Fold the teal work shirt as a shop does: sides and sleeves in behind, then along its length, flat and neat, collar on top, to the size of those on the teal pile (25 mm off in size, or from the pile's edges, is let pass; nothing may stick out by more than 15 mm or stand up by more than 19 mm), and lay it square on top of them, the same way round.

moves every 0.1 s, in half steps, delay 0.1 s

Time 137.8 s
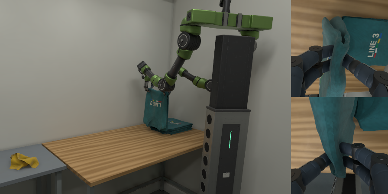C509 R547571750487599493573514567004t500486645i512507646m488508646e636543719 L513570787510599509573487567003t500507644i512487646m488488645e543546705

R523528517 L523528517
R525526518503500497500 L527526519
R528524521 L528524520501500503500
R529522522505500498500 L529520522
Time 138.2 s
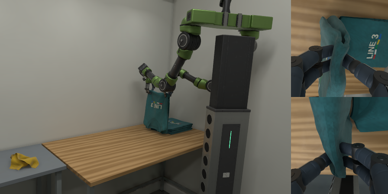C509 R550575753488599494573513567004t500486645i512507646m488508646e638544719 L516575790510599509573487567003t500507644i512487646m488488645e545546705

R530520525 L531518523
R532518526503500497500 L532518526
R534516526503500497500 L534516526499500502500
R536516527503500497500 L535516529
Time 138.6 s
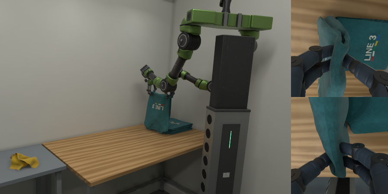C509 R555578757490599496573510567004t500486645i512507646m488508646e640545720 L521578794509599509573488567003t500507644i512487646m488488645e547547706

R536516527505500498500 L535514529
R536516527 L536514527501500503500
R535514529503500497500 L536514527501500503500
R535514529503500497500 L536516527
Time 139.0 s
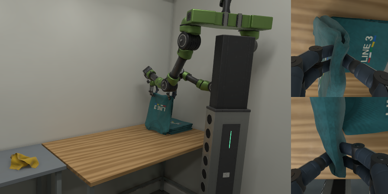C509 R560581762491600498573508568004t500486645i512507646m488508646e643546720 L526580799508599509573489567003t500507643i512487646m488488645e549546708

R534516526503500497500 L536516527499500502500
R534518526505500498500 L533516528
R534520526505500498500 L533518528
R532520526505500498500 L532520526501500503500
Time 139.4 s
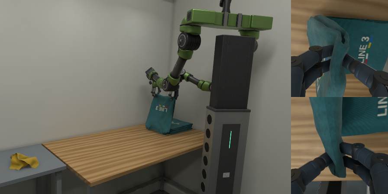C509 R565584766492600500573506568004t500486645i512507646m488508646e645547721 L531584804507599508573490567003t500507643i512487646m488488645e551546710

R530520525503500497500 L532520526
R530520525503500497500 L531522523
R530522525503500497500 L529522522
R529522522505500498500 L531524523
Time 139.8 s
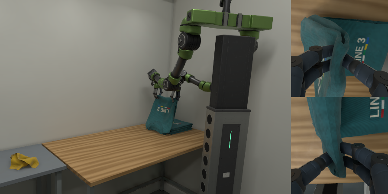C509 R569588770494600502573503568004t500486645i512507646m488508646e647548722 L535587808506600508574490567003t500507643i512487646m488488645e553545712

R529524522 L529522522
R529524522504502500500 L531524523
R531526523504502500500 L531524523
R531526523 L531524523
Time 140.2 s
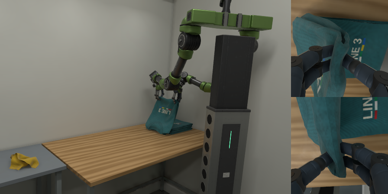C509 R573591774494600504574501568004t500486644i512507646m488508646e649548722 L540591811506600508574490567003t500507643i512487646m488488645e554544714

R531526523505500498500 L529524524
R529526524 L529524524501500503500
R528526521505500498500 L528526521
R528526521 L528528521
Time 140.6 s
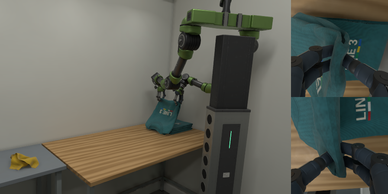C509 R578596779495600507574499568004t500486644i512507646m488508646e651549722 L544596816505600508574491567003t500507643i512487646m488488645e556543717

R528528521505500498500 L528528521
R528528521 L528528521
R528528521505500498500 L528528521
R528528521 L528528520
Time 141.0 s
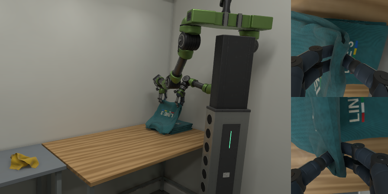C509 R582600782496600508574497568004t500486644i512507646m488508646e653549722 L548600819505600508574491567003t500507643i512487646m488488645e557541719

R526528521 L527528519
R525528518503500497500 L525526518
R523526517 L523524517
R521524516505500498500 L521522516
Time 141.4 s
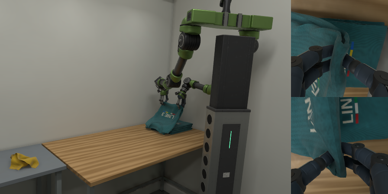C509 R585605785497599510574495567004t500486644i512507646m488508647e654549723 L551605822505600508574491567003t500507643i512487646m488488645e558539722

R520520514 L520520514501500503500
R517520512 L517518512
R516518509 L516518509
R514514508503500499500 L514514508
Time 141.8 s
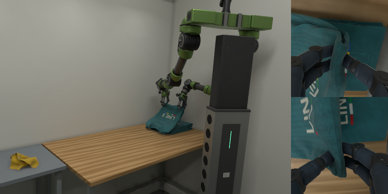C509 R588609787498599511574494567004t500486644i512507646m488508647e655550723 L554608824504600508574492567003t500507643i512487646m488488645e559537725

R512512508 L512512508
R511510505 L511508505
R507508503 L508508501
R505504502 L506504501
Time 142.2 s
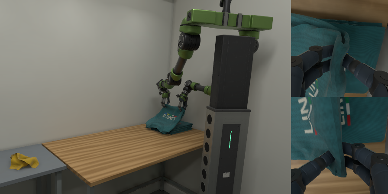C509 R589611789498599512574493567004t500486644i512507646m488508647e655550724 L555610826503600508574492567003t500507643i512487646m488488645e559536727

R504502502 L504502500
hold
hold
hold
hold
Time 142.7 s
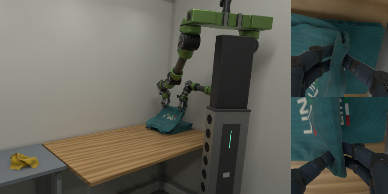C509 R590611789498599512574493567004t500486644i512507646m488508647e655549724 L556611826503600508574492567003t500507643i512487646m488488645e559535727

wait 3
R503496497e499506502 Le498502505
Re499512502 L502496496e498510504
Re499520502 Le500520500
Re499526502 Le501528498
Re498530504 Le501534498
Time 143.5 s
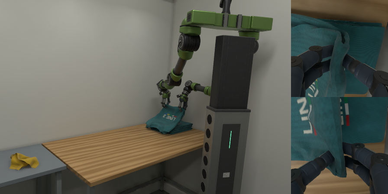C509 R590611789498599513574493567004t500486644i512507646m488508647e655552724 L556611826503600508574492567003t500507643i512487646m488488645e559538727

Re498536504 Le501540498
Re496542505 L503496499e501546498
R501496498e496546505 Le500550500
Re495550506 Le500554500
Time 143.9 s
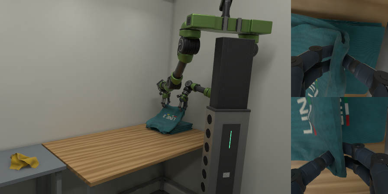C509 R590611789498599512574493567004t500486644i512507646m488508647e655558724 L556611826503600508574492567003t500507643i512487646m488488645e560546725

Re495552506 Le499556502
Re494554508 L502496496e499556502
Re493552510 L502496496e498556504
Re493552510 Le498554505
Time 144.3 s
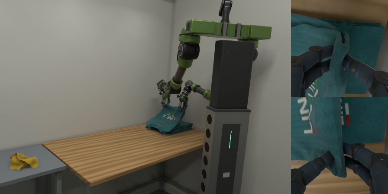C509 R590611789498599512574493567004t500486644i512507646m488508647e655567724 L556611826503600508574492567003t500507643i512487646m488488645e560555725

Re492550512 Le497552507
Re492550512 Le499550508
Re490548513 Le498550510
Re490548513 Le498548510
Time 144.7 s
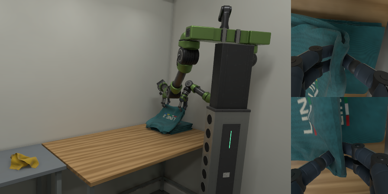C509 R590611789498599513574493567004t500486644i512507646m488508647e654575726 L556611826503600508574492567003t500507643i512487646m488488645e560564725

Re490548513 Le497548512
R501500498e489548515 Le497546512
Re489546515 Le496546514
Re489542515 Le496540514
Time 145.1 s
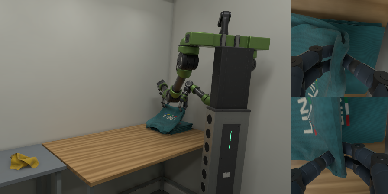C509 R590611789498599513574493567004t500486644i512507646m488508647e652582728 L556611826503600508574492567003t500507643i512487646m488488645e559572726

Re492536514 L501500498e497534512
Re492528512 Le497526512
R503500497e493522510 Le498520510
Re494516508
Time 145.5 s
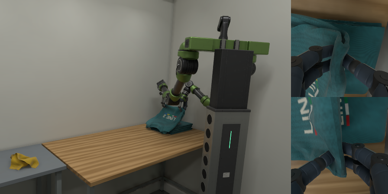C509 R590611789498599513574493567004t500486644i512507646m488508647e651587729 L556611826503600508574492567003t500507643i512487646m488488645e559577727

hold
hold
hold
hold
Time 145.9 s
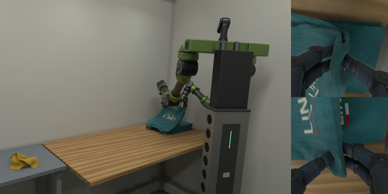C509 R590611789498599512574493567004t500486644i512507646m488508647e651589730 L556611826503600508574492567003t500507643i512487646m488488645e559578728

R503500499 L504500500
R504502500
R507504503503502499500 L507502503
R509506504 L509504504501500498500
R510506507503502497500 L513508506
R514508508503500497500 L514510508
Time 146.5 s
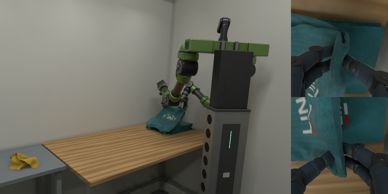C509 R591612790499599513574492567004t500486644i512507646m488508647e651589730 L557612827504600508574491567003t500507643i512487646m488488645e559578728

R515510511504500495500 L516512509
R518514513504500495500 L517512512503500499500
R519516515504502495500 L520516514
R521518516504502495500 L521518516
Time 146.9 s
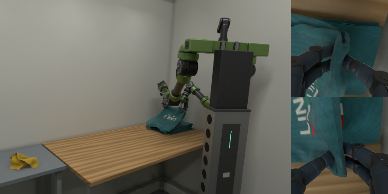C509 R593614792501599515574489566004t500486644i512507646m488509647e652589730 L558613829504600509574491567003t500507643i512487646m488488645e560577729

R521520516507502494500 L523520517502500496500
R523522517507500494500 L523520517
R523522517507500494500 L523522517503500497500
R523522517507502494500 L523522517
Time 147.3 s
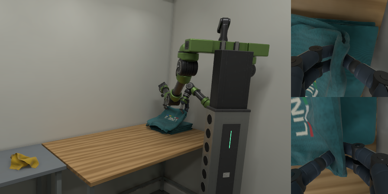C509 R596617794504598518574485566004t500486644i512507646m488509647e653590729 L562617832506599509573489567003t500507644i512487646m488488645e561576730

R521522516505502494500 L523522517
R521524516505502494500 L523522517503500499500
R519524515505500494500 L523524517
R519526515505500494500 L521524516503502499500
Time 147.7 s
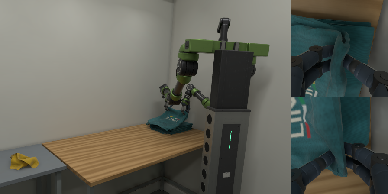C509 R599621797507598520574481564004t500487644i512507646m488509647e654590729 L565621835506599511573488567003t500507644i512487646m488488645e563575732

R519526515506500492500 L521526516
R519526515504502491500 L520526514503500499500
R519526515504502491500 L520526514503500499500
R519526515503500493500 L520526514
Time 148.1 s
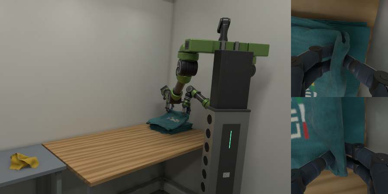C509 R602625800512597523573476564004t500487644i512507646m488509647e654590729 L568625837507599511574487566003t500507644i512487646m488488645e564573733

R518528513503500493500 L518526513503500499500
R518528513503500493500 L518528513
R517528512503502493500 L517528512504500500500
R517528512503502493500 L517528512
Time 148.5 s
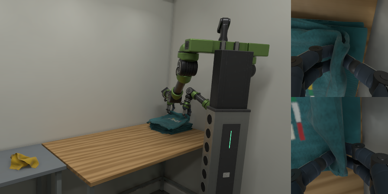C509 R605629803515596524572473563004t500487644i512508646m488509647e655590729 L571629840507599512574487566003t500507644i512487646m488488645e565571735

R513526510 L514526508
R511526509502500495500 L512524508502500501500
R510524507 L511522505
R508520506502500496500 L511520505502500501500
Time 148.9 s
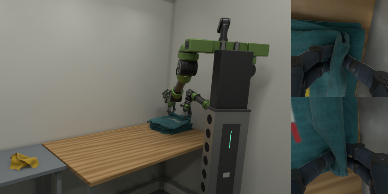C509 R607634805519595525572470562004t500487644i512508647m488509647e655590730 L573634842507599513574486566003t500507644i512487646m488488645e565570737

R509518504502500496500 L509516504
R507514503 L507512503502500501500
R505510502 L506510501
R504508500 L504506500
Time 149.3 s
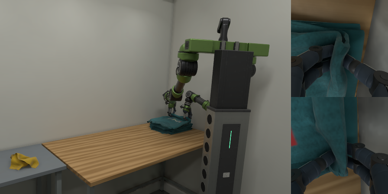C509 R608637805520595525571468562004t500487644i512508647m488509647e655590730 L574637843506599514574486566003t500507644i512487646m488488645e566568738

R503504499
hold
hold
hold
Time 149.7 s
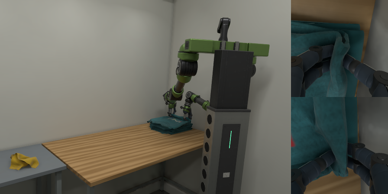C509 R608637806520595525571468562004t500487644i512508647m488509647e655590730 L574637843506599514574486566003t500507644i512487646m488488645e566568739

hold
R503500499t500525487i500479489m500478488 L503500499t500477486i500521491m500518492
R502500501501500498500t500509495i500496496m500495495 Lt500495496i500506497m500504498
R504500502t500489501i500516500m500514499 L504498500t500516501i500489500m500487501
R505498502t500481502i500522500m500521500 L504498500t500524502i500482501m500481502
R505498502503500499500t500478503i500523500m500522500 L504498500t500525502i500480502m500479502
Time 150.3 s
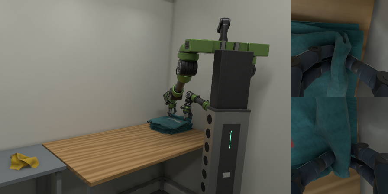C509 R609638806521594526571467562022t500480644i512519647m488519646e655590730 L575638843506599514574486566022t500519644i512480646m488480646e566567739

R505498502t500481501i500514500m500514500 L504496500503500499500t500515501i500488501m500486501
R504498500t500486501i500505500m500505500 L504496500t500505500i500494500m500491500
R504500500501500498500t500488500 L504498500i500497500
Ri500499500m500499500 L504498500t500499500
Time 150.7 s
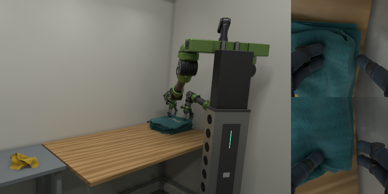C509 R610637807521594527571466562048t500467645i512532647m488532647e655590730 L576637844507599515574485566048t500533645i512469646m488467646e566567739

R504502502501500498500i500499500 L504498500501500498500
R504502500501500498500t500493501m500499500 L504498500t500499500m500499500
R504502500502500496500t500494501 L504498500503500497500
R504502500t500495502 L506498501m500501500
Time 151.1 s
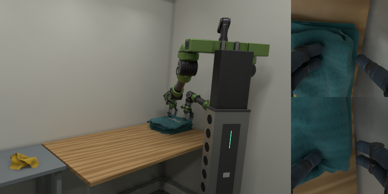C509 R610637807522594527571466562050t500464645i512531647m488531647e655590730 L576637845507599516574484566049t500533645i512467647m488466646e566566740

R504502502503500497500t500497502 L506498501503500497500i500501500
R505502502503500497500 L505496502m500502501
R505502502t500499501 L504496502502500496500m500503501
L504496502i500501500
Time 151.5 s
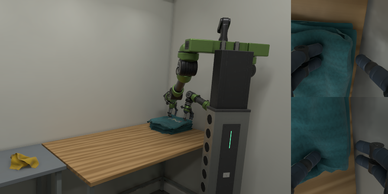C509 R610636808523593528570464562051t500463646i512531647m488531647e655590730 L577637845509598517573482566048t500532645i512468647m488467647e566566740

R505504502502502496500t500501500 Li500501500m500503500
Rt500502500 L503498499503502499500
Rt500503500 L503498499
Rt500504500 Lm500502499
